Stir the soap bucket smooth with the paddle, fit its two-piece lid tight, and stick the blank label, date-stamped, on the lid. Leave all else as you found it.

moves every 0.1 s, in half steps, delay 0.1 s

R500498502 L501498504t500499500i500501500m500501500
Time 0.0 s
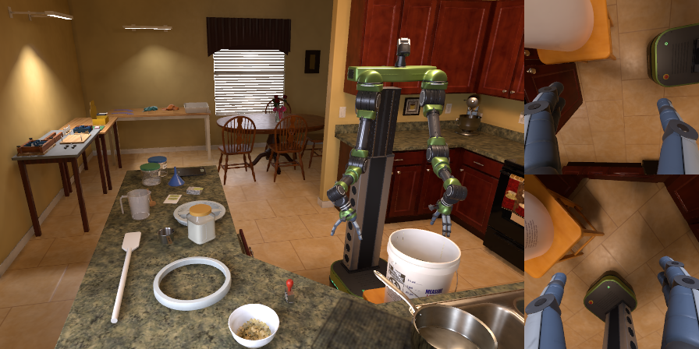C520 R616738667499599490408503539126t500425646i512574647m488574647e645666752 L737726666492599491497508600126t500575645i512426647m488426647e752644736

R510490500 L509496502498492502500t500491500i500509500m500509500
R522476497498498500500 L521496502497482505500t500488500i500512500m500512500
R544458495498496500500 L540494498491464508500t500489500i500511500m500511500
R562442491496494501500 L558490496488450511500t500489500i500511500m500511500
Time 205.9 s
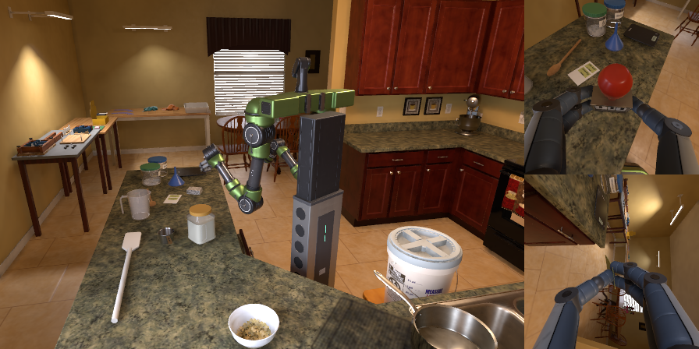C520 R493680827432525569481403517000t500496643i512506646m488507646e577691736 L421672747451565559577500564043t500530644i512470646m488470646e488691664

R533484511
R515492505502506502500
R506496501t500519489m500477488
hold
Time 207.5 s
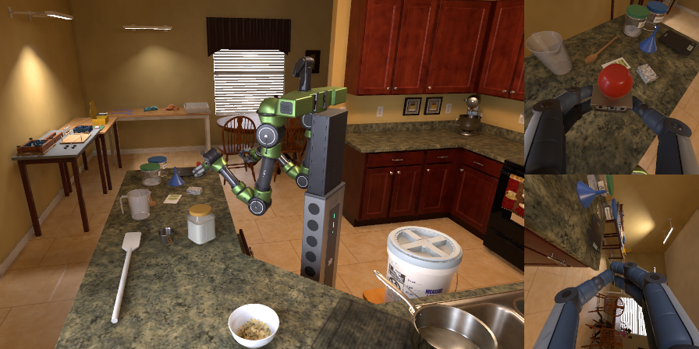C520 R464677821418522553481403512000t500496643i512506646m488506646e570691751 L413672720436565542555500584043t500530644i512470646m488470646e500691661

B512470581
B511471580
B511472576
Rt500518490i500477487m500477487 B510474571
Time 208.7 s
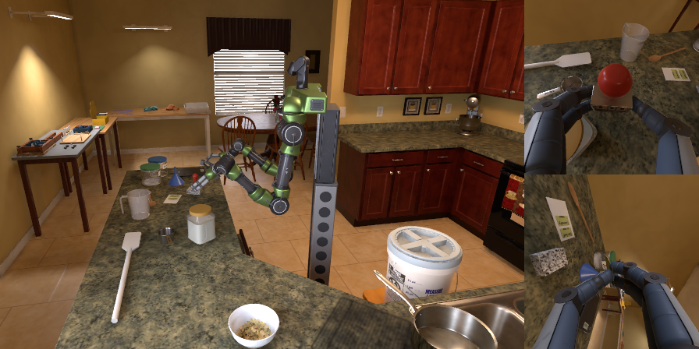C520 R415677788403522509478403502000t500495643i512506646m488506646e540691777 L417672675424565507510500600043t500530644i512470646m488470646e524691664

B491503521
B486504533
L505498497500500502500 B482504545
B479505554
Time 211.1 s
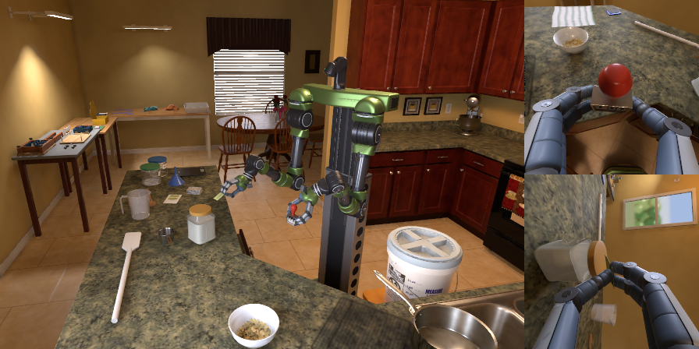C520 R454677664426522437483403485000t500495643i512506646m488506646e550691745 L537672586441564451436500577043t500530644i512470646m488470646e620691655

L503508483500512500500
L500522459500524498500
L495542426502536498500
L494558401502542498500
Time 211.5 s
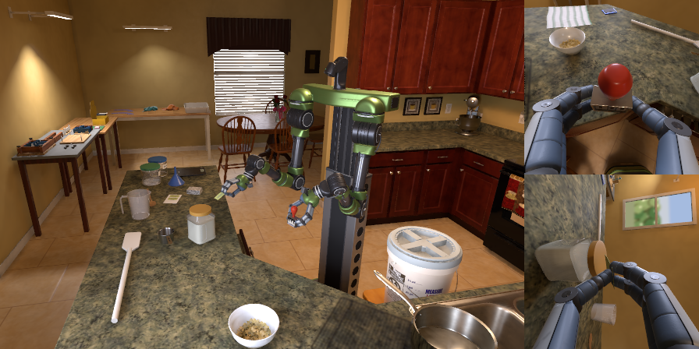C520 R455677665426522437483403485000t500495643i512506646m488506646e550691745 L537674583438564455442500581043t500530644i512470646m488470646e619690653

L494574383502542498500
L494586375502540498500
L494596373502534498500
L492602375500530498500
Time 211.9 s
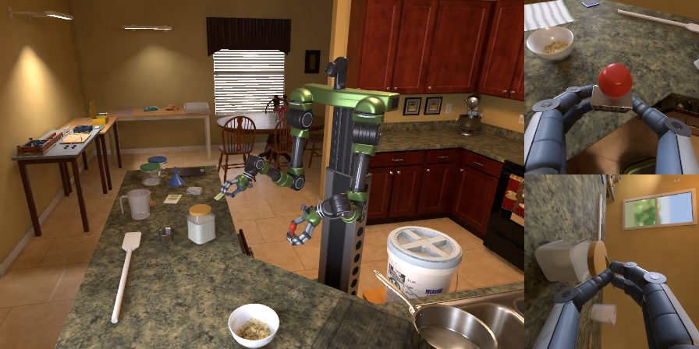C520 R455677664426522437483403485000t500495643i512506646m488506646e550691745 L535686565430566471462500592043t500530644i512470646m488470646e614687638

L493610379500526498500
L492612383500524498500
L494610391500520498500
L494606403500518498500
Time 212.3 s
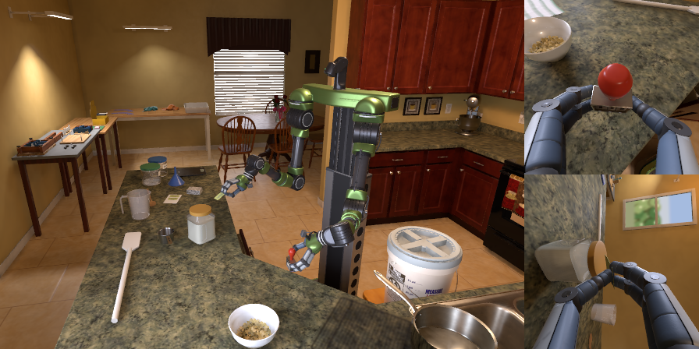C520 R455677664426522437483403485000t500495643i512506646m488506646e551691745 L533706543427566483478500597043t500530644i512470646m488470646e609675616

L497596429500512498500
L499586457500508498500
L500572482
Rt500517491m500476485 L501558496
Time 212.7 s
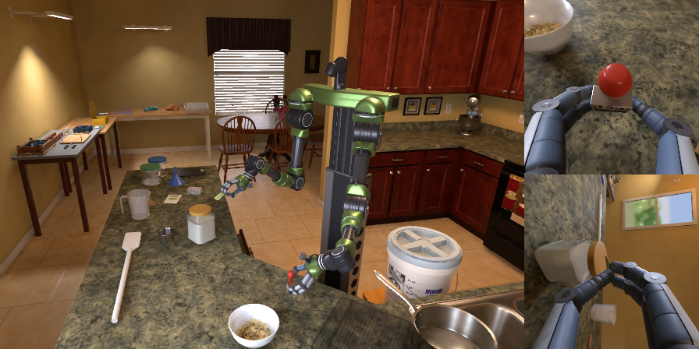C520 R455677664426522437483403485000t500495643i512506646m488506646e551691745 L532719534426566488484500599043t500530644i512470646m488470646e606666604

L502544502
L501532504500500498500
L500518502
L501510504
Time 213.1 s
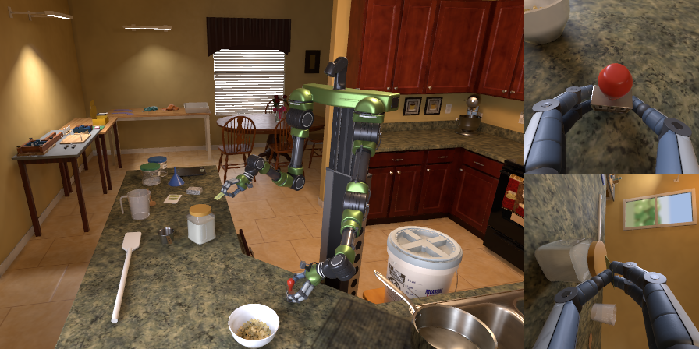C520 R455677664426522437483403485000t500495643i512506646m488506646e551691745 L532727533426567488484500599043t500530644i512470646m488470646e604661600

hold
hold
hold
hold
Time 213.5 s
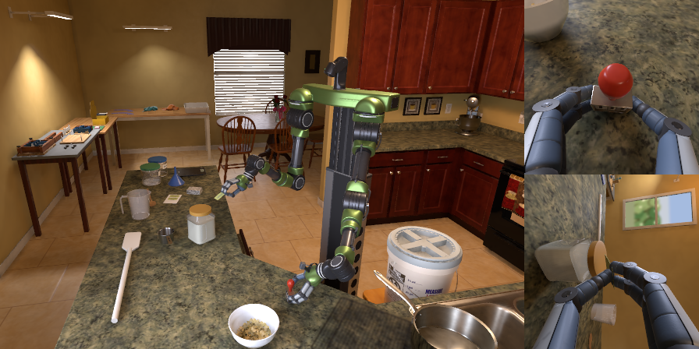C520 R455677665426522437483403485000t500495643i512506646m488506646e551691745 L532727533426567488484500599043t500530644i512470646m488470646e604660599

Lt500483496i500514497m500514497
Lt500498500i500501500m500501500
Lt500501500i500499500m500499500
Lt500502500i500498500m500497500
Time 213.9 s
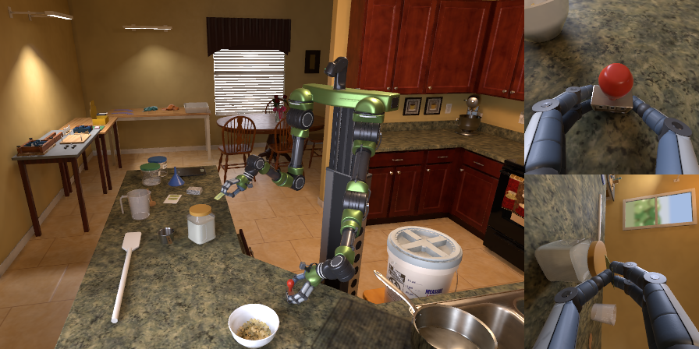C520 R455677664426522437483403485000t500495643i512506646m488506646e551691745 L532727533426567488484500599046t500532645i512469647m488469647e604660599

Lt500503500i500497500m500497500
Lt500507500i500493500m500493500
Lt500512500i500488500m500489500
Lt500510500i500490500
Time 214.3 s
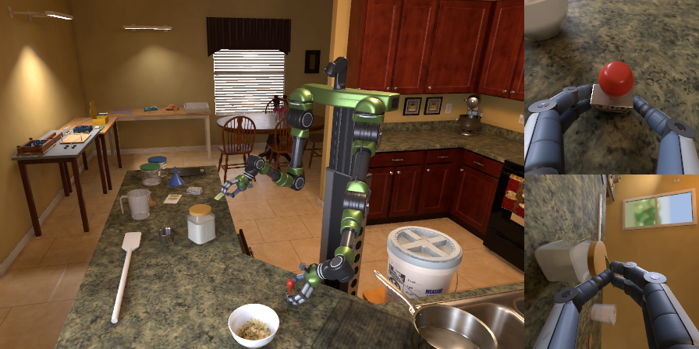C520 R455677664426522437483403485000t500495643i512506646m488506646e551691745 L532728533427567488484500599056t500537645i512464647m488464647e604660599

Li500494500
Lt500502501
L500486502
L500464502
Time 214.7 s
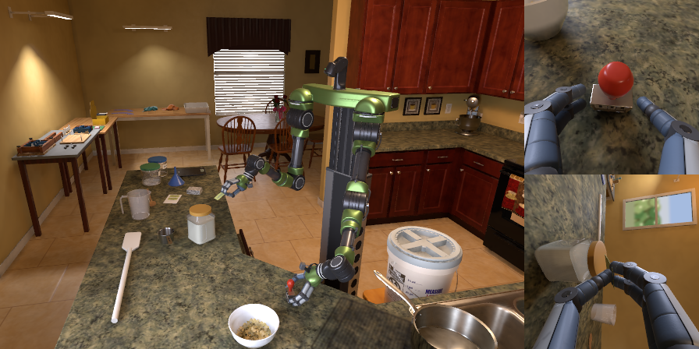C520 R455677664426522437483403485000t500495643i512506646m488506646e551691745 L532728533427567488484500599072t500545645i512456647m488456647e604660599

L500434502
Rt500517492i500476485 L501402504
R500500502 L501380514500496500500
L503368534500490500500
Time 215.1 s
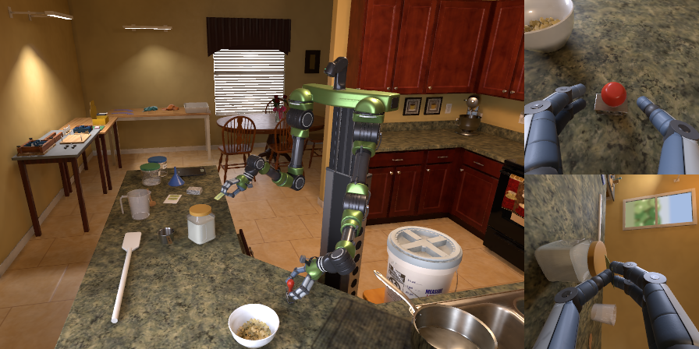C520 R455677664426522437483403485000t500495644i512506646m488506646e551691745 L532715533427567488483500599072t500545646i512456647m488456647e605665603

L505374564498482502500
L508388596498474502500
L512402624499468504500
L513410642499466504500
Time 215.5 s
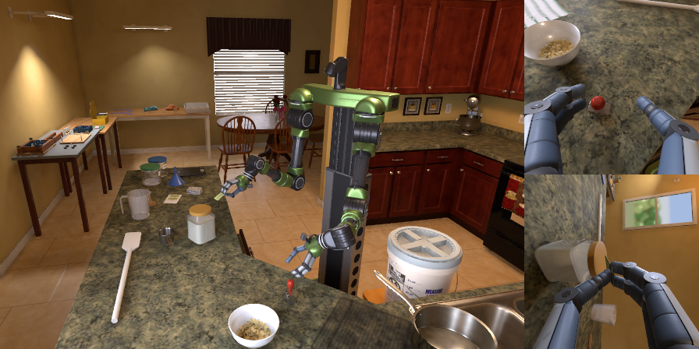C520 R455677664426522437483403485000t500495644i512506646m488506646e551691745 L533699542429567480473501596072t500545646i512456647m488456647e608674614

L513412651501466504500
R498500502 L512412655501468504500
L513414651501468504500
L513420640499468504500
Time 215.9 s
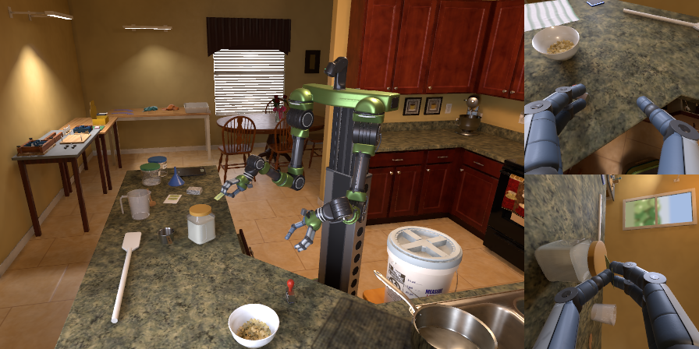C520 R455677664426522437483403485000t500495644i512506646m488506646e550691745 L535685565433566466456501590072t500545646i512456647m488456647e613685635

L512428624499468504500
L508442598499468504500
L507458572501472504500
L505476542500480502500
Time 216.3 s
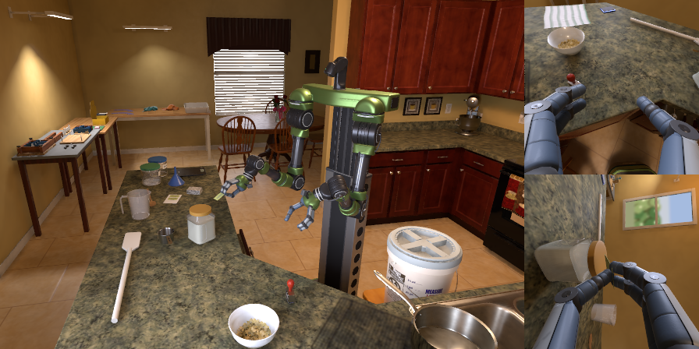C520 R455677664426522437483403485000t500495644i512506646m488506646e550691745 L537674583439565454440501580072t500545646i512456647m488456647e618690651

hold
hold
R502498500
L502498502
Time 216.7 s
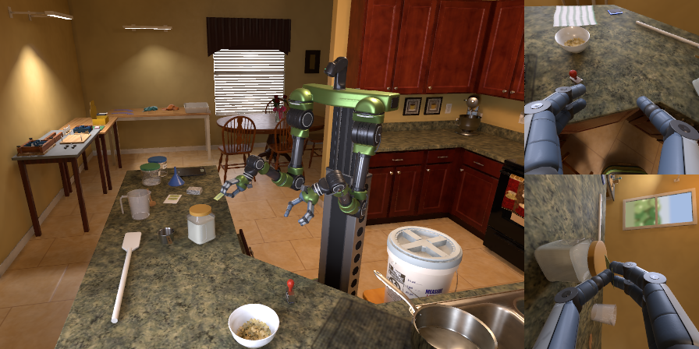C520 R455677664426522437483403485000t500495644i512506646m488506646e550691745 L537672587442564450435500576072t500545646i512456647m488456647e620691655

hold
B497500505
B490500518
B481499536
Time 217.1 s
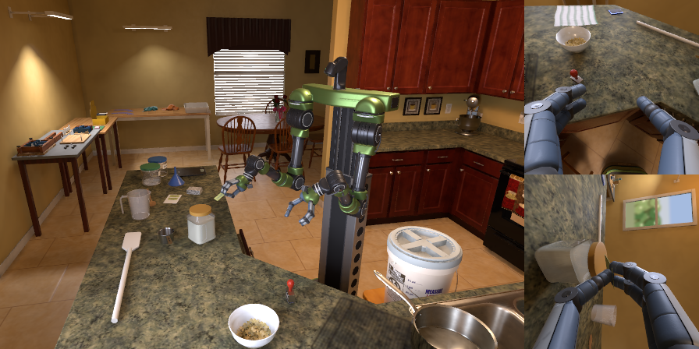C520 R455678663426522436483403485000t500495644i512506646m488506646e550691745 L539672586443565450434500575072t500545646i512456647m488456647e621691655

B473499552
B467498562
B464498567
B465498566
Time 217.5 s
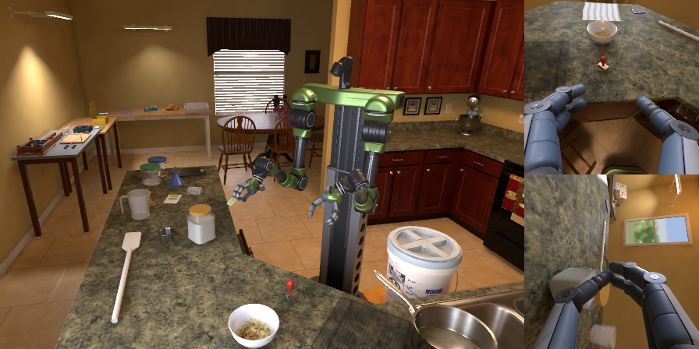C520 R475677649437522426486403483000t500495644i512506646m488506646e555691744 L570672586451564441423500564072t500545646i512456647m488456647e637691665

B469499559
R493504497500500498500 B476499546
B485499530
B494500513
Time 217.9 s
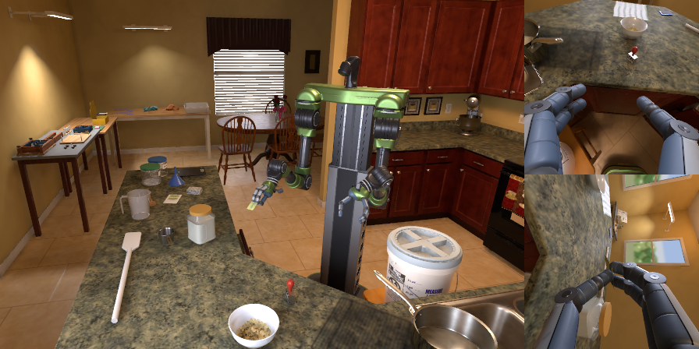C520 R497677638450522417489402481000t500495644i512506646m488506646e561691744 L600672591461564434414500551072t500545646i512456647m488456647e655691680

B496503510
L497502496500500500500 B491509520
B483515536
B477520549
